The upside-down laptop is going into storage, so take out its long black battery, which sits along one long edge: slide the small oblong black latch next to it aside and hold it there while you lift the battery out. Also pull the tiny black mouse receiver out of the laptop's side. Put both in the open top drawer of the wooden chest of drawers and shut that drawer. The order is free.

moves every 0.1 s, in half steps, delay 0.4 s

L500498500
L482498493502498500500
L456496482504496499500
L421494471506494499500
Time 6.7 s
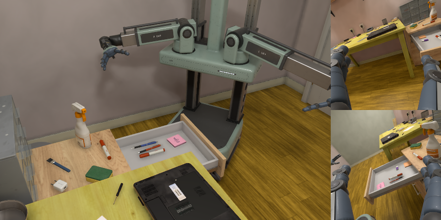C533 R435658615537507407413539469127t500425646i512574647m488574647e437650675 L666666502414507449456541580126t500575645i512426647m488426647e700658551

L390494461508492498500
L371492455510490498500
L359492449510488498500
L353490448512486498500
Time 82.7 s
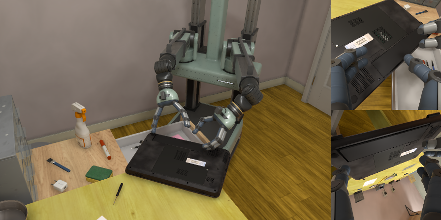C533 R506667477512569429590463479126t500424645i512568648m488567648e504629545 L535671463426562475458486590066t500542645i512459647m488459647e584635503

Ri500476495m500477495
hold
Ri500493498
hold
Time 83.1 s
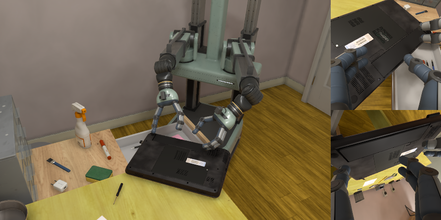C533 R506667477512569429590463479090t500424646i512532652m488531652e504629545 L535671463426562475458486590066t500542645i512459647m488459647e584635503

hold
R500506500 L495504503
R500516498500498500500 L491512506500498500500
R500522498 L487520507
R500524498 L489522504
R500522498 L491522504
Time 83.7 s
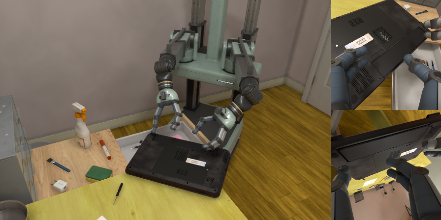C533 R506667477512569429590463479068t500424645i512508647m488509647e504629545 L535671463426562475458486590066t500542645i512459647m488459647e584635503

R500520500 L491520504
R504514499 L487516507
R508512498 L483512507
R511512496 L478514511500500500500
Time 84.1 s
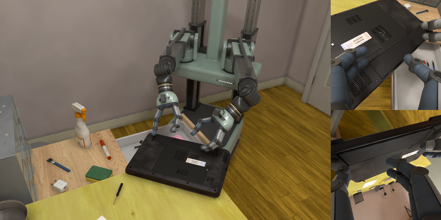C533 R506670477513569429590463480068t500424645i512508647m488508647e504632545 L533674464426562475458486589066t500542645i512459647m488459647e583638504

R513512495 L474516511
R517510494 L476514511m500501501
R517510494 L470514514
L468516515
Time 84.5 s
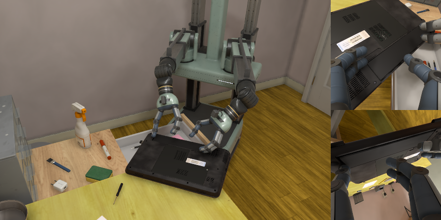C533 R507672476512569428591464480068t500424645i512508647m488508647e504633544 L532676464426562474457487589066t500542645i512459647m488458646e581640505

R509510496 L468518515m500505501
L471518510m500508502
L475518507m500511502
Lm500514502
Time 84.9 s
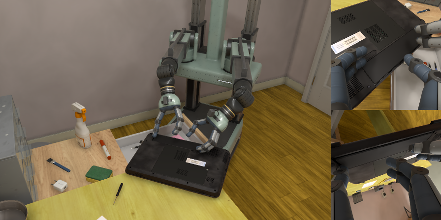C533 R509672476511569429591465480071t500421644i512508647m488508647e506633544 L529676466427562472456489589068t500542645i512459647m488455646e579640507

Lm500516502
Lm500518502
Lm500520502
R503506495t500509504i500497499m500497499 Lm500522502
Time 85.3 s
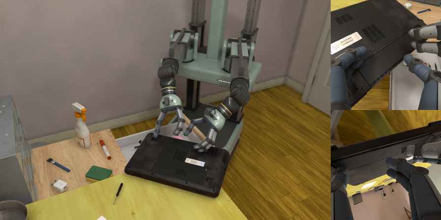C533 R509673476511569429591464480071t500420644i512508647m488508647e507634544 L527676467428562471455490589070t500542645i512459647m488450645e576640509

R505506495t500523507i500488494m500487494 Lm500523501
Rt500540509i500478488m500478488 Lm500525500
R509506494t500554507i500473483m500473483 Lm500526500
R515504491t500551505i500481488m500482488 Lm500528499
R522500487t500548504i500492495m500492495 L480518504m500529499
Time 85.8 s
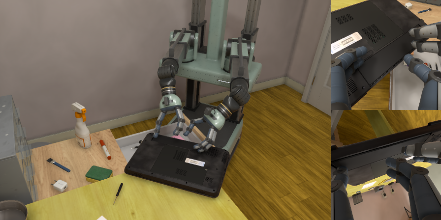C533 R509673476511569429591464479070t500421644i512507646m488507646e506634544 L527676467428563470455491589070t500542645i512459647m488451646e576640510

R528498486t500546503i500500502m500500502 Lm500531498
R530494486i500503503m500503503 Lm500534498
R530492486i500502502m500502502 Lm500536497
R532492485m500501500 Lm500537496
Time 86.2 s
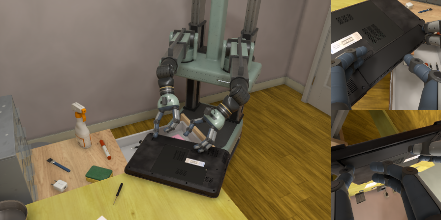C533 R506673477509570429591466477031t500434648i512481631m488482631e506634544 L527676467428563469454491589071t500542645i512459647m488449647e576640510

Rt500544502m500499500 Lm500539496
R530496488i500499499 Lm500540495
Lm500542494
Lm500543493
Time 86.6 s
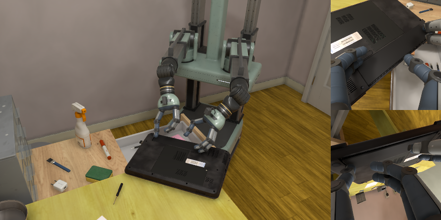C533 R507673477508571430591466476033t500434648i512483634m488483634e506633544 L527676467429563469454491589070t500542645i512459647m488449647e577640510

Lm500544492
Lm500545492
L478518511m500546491
hold
Lm500546491
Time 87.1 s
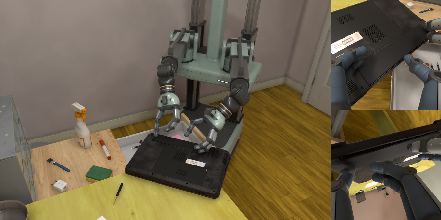C533 R507672477508571430591466476032t500434648i512482633m488482634e506632544 L528676466429563469454492588070t500542645i512459647m488451646e577640509

Lm500546490
Ri500500501
Lm500546490
Lm500546490
Ri500500499 Lm500546489
Ri500500499
hold
Lm500546489
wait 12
R532498485 L480516512
R534496485 L484516511
R534494485496494493500 L488516511
R534492487 L492516510
hold
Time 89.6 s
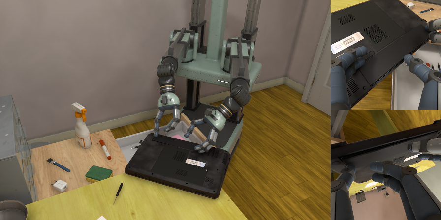C533 R507672477508571430591466476031t500434648i512482633m488482634e506632544 L528677466429563469454492589069t500542645i512459647m488453646e577640509

R530496488
Lm500543490
L480516512
hold
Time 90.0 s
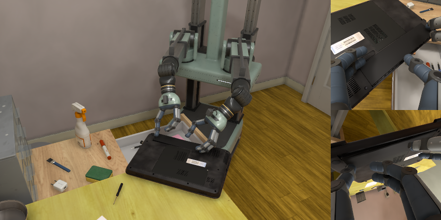C533 R507671476507571430591467476031t500435648i512482633m488482634e507632543 L529677466428563469455491589068t500542645i512459647m488455645e578640509

Lm500542491
hold
R528496488495492495500t500537503i500503503m500503502
R528492488t500529504i500507505m500507504
R528490488t500521504i500510507m500510506
R526486489497494495500t500513504i500512507m500512507 Lm500541492
R524486489t500509503i500511506m500511506
R518486490497494496500t500509503i500509504m500509504 L480516514m500540492
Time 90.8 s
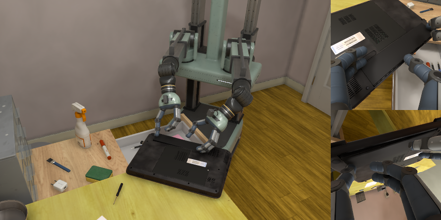C533 R507671476508571430591467476031t500435648i512483633m488483634e507631543 L529677465428562470455491589067t500542645i512459647m488456646e578640508

R515486493t500509503m500506503
R513486493500496498500t500511504i500504502m500504502
R513488495t500512504i500503501m500503501 Lm500534492
Lm500531493
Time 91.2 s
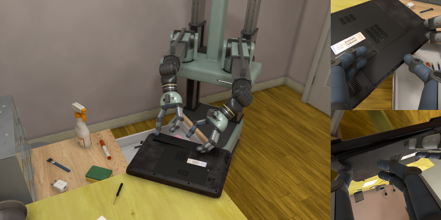C533 R509670476508571430591467477047t500429647i512493640m488493640e508630543 L530677465428562470455491589067t500542645i512459647m488457646e578640508

Rt500515506m500502501 Lm500527494
Rt500515507i500501501 Lm500524495
Lm500522496
Lm500521497
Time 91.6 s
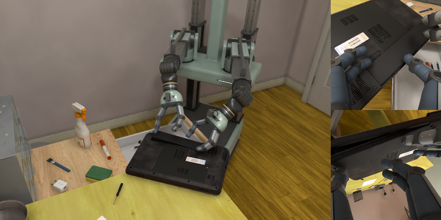C533 R509668475508571430592468478065t500419642i512500644m488501644e508628542 L529677466428562470455490589062t500542645i512459647m488467645e578641508

R511498496 Lm500519498
Lm500517499
Lm500516499
Ri500501500m500501500 Lt500499500i500501500m500515499
L487512505t500507500i500493500m500506501
L498504502m500503502
L500496498m500500502
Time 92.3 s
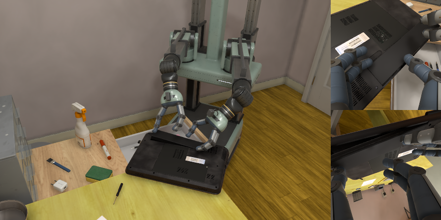C533 R510667475509571430592467478069t500417642i512502645m488502645e508628542 L529677466428562471455490589062t500542645i512459647m488468646e579641508

L495488495m500497502
Rt500515506 L485490495503506504500m500494502
R509498496498498498500 L471498498499512504500m500494501
Rt500511504 L460506506495520507500m500497500
L452510514491528508500m500500499
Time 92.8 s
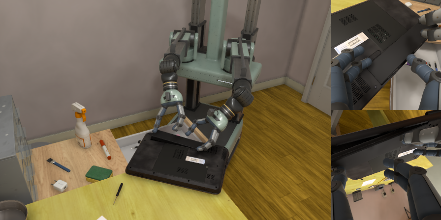C533 R510667475509571430592467478069t500417642i512503645m488503645e508628542 L530676466427563472456489589071t500548645i512453647m488466647e579640508

L445512521490534510500
R508498498 L442512526490536512500m500510500
L444512527487536509500m500518501
Rt500513506 L447512529483536505500m500526503
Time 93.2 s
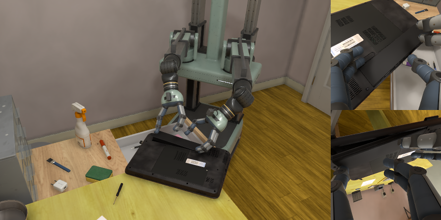C533 R510667475509571430592467478065t500422644i512503645m488503645e509628542 L528675465425562475460489591080t500549645i512453647m488450648e578640505

L449512531478536502500m500534504
L455514527474534501500m500534502
L469516520480526500500m500526500
R507496495 L478514515488518500500m500522499
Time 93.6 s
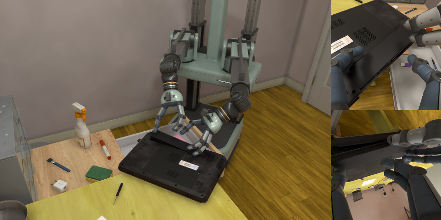C533 R510667475508571430592468478070t500416641i512503645m488503645e509628542 L522677468420557482475495597090t500549645i512453647m488430643e576643503

Rt500510502i500496500m500496500 L491504508m500513499
R498498502t500506498i500501502m500501502 Lm500508500
Rt500509498 L497500505m500506500
Rt500510497 Lm500504500
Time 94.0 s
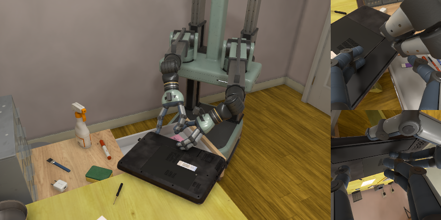C533 R511667475509571430592467478059t500427646i512503645m488503645e509628542 L514678472417555488491509599077t500549645i512452647m488456647e571646504

Rt500512498 Lm500503500
Rt500512499 Lm500501500
Rt500510500 Lm500499500
Rt500508500 Lm500498500
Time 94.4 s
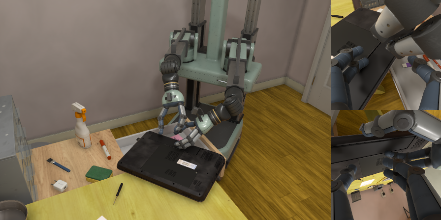C533 R511667475510570430592466479049t500437647i512503646m488503646e509628542 L514679473417554489495512599076t500549645i512452647m488460647e571646504

Rt500507500 Lm500497500
Rt500506500 Lm500496500
Rt500505500 Lm500495501
Rt500505500 Lm500494501
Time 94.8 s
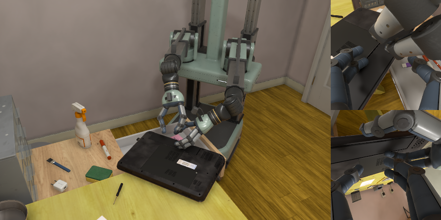C533 R511667475510570430592466479036t500451645i512504647m488504647e509628542 L514679473417554489495511599076t500549645i512452647m488459647e571646504

Rt500505500 Lm500493501
Rt500505500 Lm500492500
Rt500505500 Lm500491500
Rt500505500 Lm500490500
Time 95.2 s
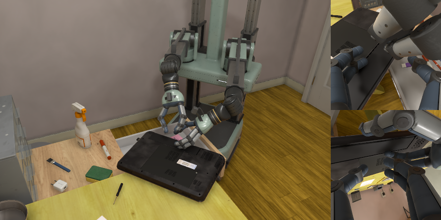C533 R511667475510570430592466479028t500460645i512504647m488504647e509628542 L514679473417554490495511599077t500549645i512452647m488458647e571646504

Rt500505500 Lm500489500
Rt500505500 Lm500488500
Rt500505500 Lm500487500
Rt500505500 Lm500487499
Rt500505500 Lm500488499
Rt500505500 Lm500489499
Rt500505500
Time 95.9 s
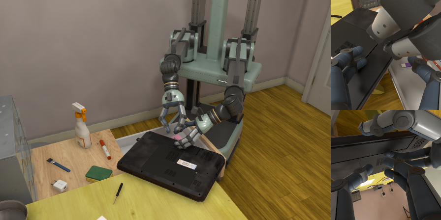C533 R511667475510570430592466479018t500469645i512504647m488504647e509628542 L514679473417554490495511599078t500549645i512452647m488456647e571646504

Rt500505500
Rt500505500
Rt500505500
Rt500505500
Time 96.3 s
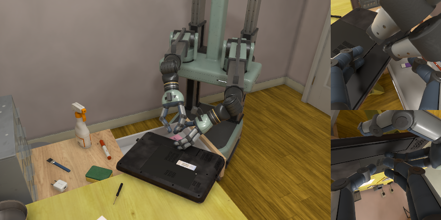C533 R511667475510570430592466479013t500475645i512504647m488504647e509628542 L513679474417554490495511599080t500549645i512452647m488452647e570646504

Rt500505500
Rt500505500
Rt500496500i500516500m500516500 L501496496t500490500i500510500m500506500
Rt500483500i500528500m500528500 L503490495t500488500i500512500m500511500
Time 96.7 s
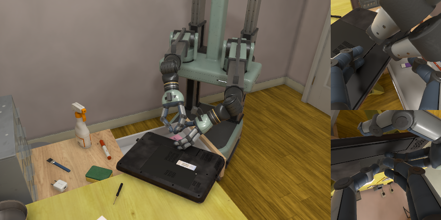C533 R511667475510570430592466479007t500480645i512504647m488504647e509628542 L513679474417554490496511599080t500549645i512452647m488452647e570646504

Rt500471500i500536500m500536500 L505482495i500510500m500512500
R499498504t500464500i500540500m500540500 L509472496498500500500t500497500i500502500m500505500
R496498511500502498500t500461500i500541500m500541500 L517468494496498501500t500479495i500517497m500519497
R492498522500506498500t500466499i500533500m500533500 L527470491488496502500t500466489i500527493m500527493
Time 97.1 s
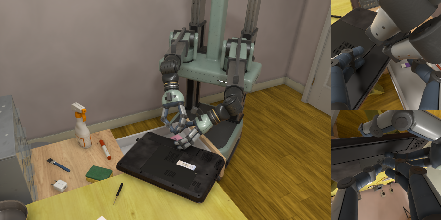C533 R511667475510570430592466479011t500482645i512510647m488510647e509628542 L513679473417554490495511599073t500545645i512456647m488453647e570646504

R490500531500508498500i500521499m500521499 L538476488482494502500t500502500i500499500m500501500
R489500537500510498500t500489499i500512498m500512498 L550482486474494503500
R487500539498510498500 L560486484470492504500t500522506
R486500542497512496500t500499500 L565488481466492505500i500493501
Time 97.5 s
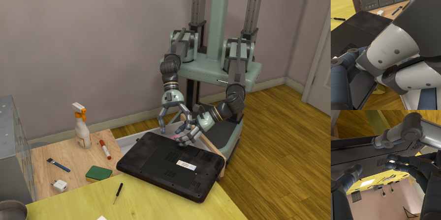C533 R511668475510570429592466479099t500441647i512557648m488557648e509628543 L515675472417554489495512599044t500529644i512469646m488468646e572644503

R486500542499512496500m500501500 L565490481466490505500
R486502542499510496500 L565490481464490503500
R487504537500510498500 L564492481464492503500
R488506531500508498500 L562494482462492502500
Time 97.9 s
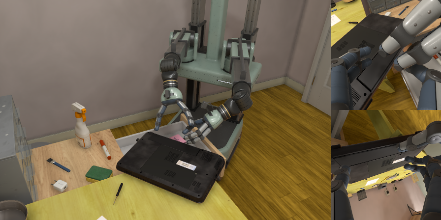C533 R509668481507570429590465474127t500424645i512573647m488573646e509629548 L523672469416550479491526596053t500536645i512465646m488466646e578643506

R490512522500506498500 L560500482457494498500
R492518512 L554512485449496492500
R492522502500502500500 L548522486442498485500
R495526495 L544532487437500482500
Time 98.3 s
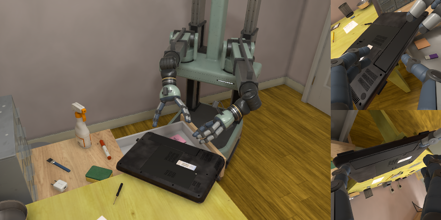C533 R507668487504569428587463469127t500424645i512574646m488574647e509630555 L534671466417543465486544589056t500537646i512465646m488464646e587645511

R495528493 L542534487434502478500
R495528493 L542538487432502477500
R495524493 L541538490432502477500
R495522495 L541538490432502477500
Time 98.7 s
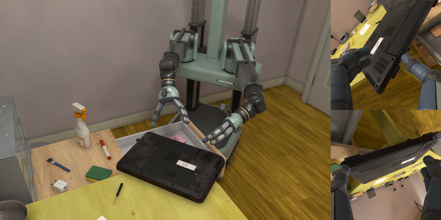C533 R505672489502569428587462467127t500424645i512574646m488574647e508632558 L543673463419534452487568572056t500537646i512464646m488464646e594651516

R497518495 L538538488436502476500
L536532489443500479500
L529526490454500483500
L518516496469500490500
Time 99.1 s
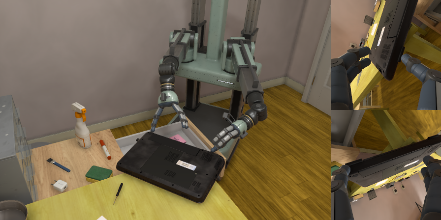C533 R505676488502569428587463467127t500424645i512574646m488574647e508636557 L550679460422524442497591542056t500537646i512464646m488464646e598660520

hold
hold
hold
hold
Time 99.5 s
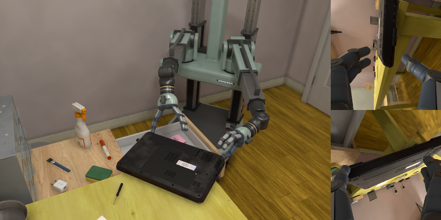C533 R504678487502569428587463467127t500424645i512574646m488574647e507638556 L555684459424515437507599515056t500537646i512464646m488464646e602671522

L489498494t500496500i500503500m500503500
L479500486t500495500i500505500m500505500
L469502478t500495500
L466504472t500495500i500505500m500505500
L464504471t500495500i500505500m500505500
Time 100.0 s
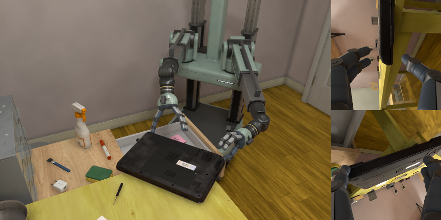C533 R504678487502569428587463467127t500424645i512574646m488574647e507638556 L556685458424512436509599508056t500537646i512464646m488464646e603673522

L464504471t500495500i500505500m500505500
L471502477t500494500i500505500m500505500
L478500484t500494500i500505500m500505500
Lt500494500i500505500m500505500
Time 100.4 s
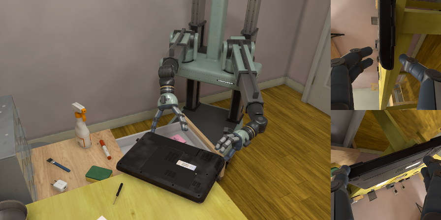C533 R504678487502569428587463467127t500424645i512574646m488574647e507638556 L552685455424512436509599508046t500532646i512469646m488469647e600673519

Lt500494500i500505500m500505500
L498498498t500499500i500505500m500505500
Lt500498499i500501500m500501500
Lt500483494i500511497m500511497
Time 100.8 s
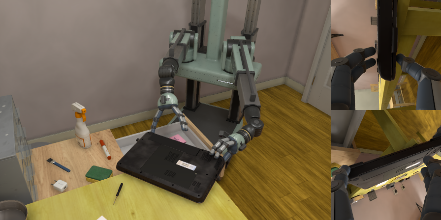C533 R504678487502569428587463467127t500424645i512574646m488574647e507638556 L547686451424512436509599508034t500526646i512475646m488475646e596674515

Lt500469485i500521492m500521492
Lt500460476i500530486m500530486
Lt500462477i500530486m500530486
Lt500462477i500531486m500530486
L500496502i500530486
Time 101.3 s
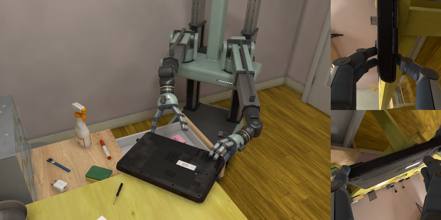C533 R504678487502569428587463467127t500424645i512574646m488574647e507638556 L546686451424512436509599508027t500522646i512478647m488478647e595674514

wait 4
R499498496 L507494507502498500500
R498498490 L515494511502494500500
R499498486500494500500 L522494516500490500500
R504496487500490500500 L526496517500488498500
R506496489500486500500 L528496519500486498500
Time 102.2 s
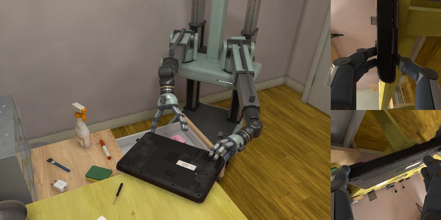C533 R504678487502569428587463467127t500424645i512574646m488574647e507638556 L546686450424512436509599508025t500521645i512479646m488479646e595675514

R510496488498484500500 L530494518502486500500
R510498490498484500500t500501501 L530496518502484500500
R510498490498484500500 L530496518500484500500
R510498490500484500500t500502501 L528496519500486500500
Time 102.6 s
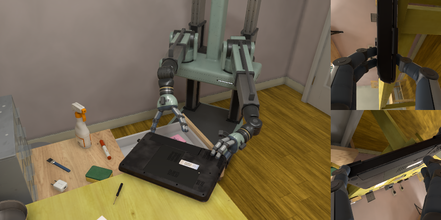C533 R505678485505569428588463470127t500424645i512574646m488574647e507638554 L549686453427512433509599508025t500521645i512479646m488479646e596675518

R511498492500484500500 L526496517500488500500
R509498496500488500500 L519496513502490498500
R509498502500490500500
R505498507t500502500
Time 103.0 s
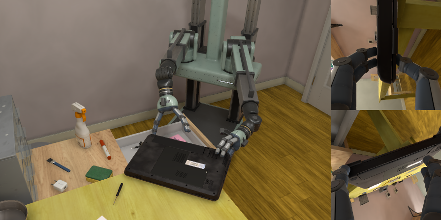C533 R506678483511569428590463477127t500424645i512574646m488574647e505638552 L553686455433512427508599509025t500521645i512479646m488479646e597674524

R504498507 L500496502500498500500
Rt500501500 L498496500
R501496504t500499500
hold
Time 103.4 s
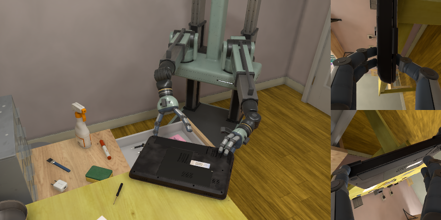C533 R508678483515569429591463483127t500425646i512574646m488574647e504638550 L556686457437512424508599510025t500521645i512479646m488479646e597674528

Rt500499500
hold
R500498502
hold
hold
